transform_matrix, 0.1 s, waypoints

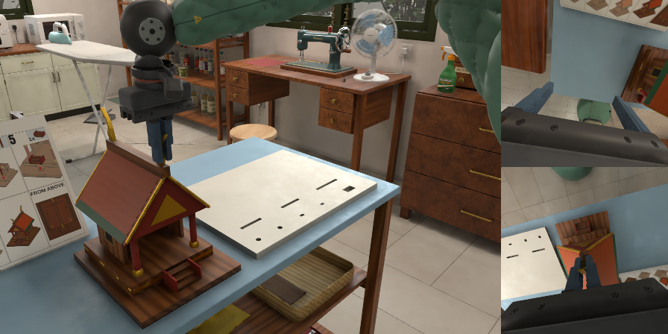R 698 -16 271, 1 0 -100, -3 100 0, 7. L 756 325 277, 0 0 -100, 0 -100 0, 110. Camera 89 321 548, 68 -61 -41, -67 -74 -1
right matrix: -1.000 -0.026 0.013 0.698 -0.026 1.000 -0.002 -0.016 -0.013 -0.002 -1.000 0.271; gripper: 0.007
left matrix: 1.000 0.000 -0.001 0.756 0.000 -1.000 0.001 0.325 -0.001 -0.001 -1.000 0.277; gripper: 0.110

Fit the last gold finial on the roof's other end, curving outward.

right matrix: -0.999 -0.039 0.016 0.699 -0.039 0.999 0.009 -0.016 -0.016 0.008 -1.000 0.268; gripper: 0.024
left matrix: 1.000 0.001 -0.001 0.756 0.001 -1.000 0.002 0.325 -0.001 -0.002 -1.000 0.277
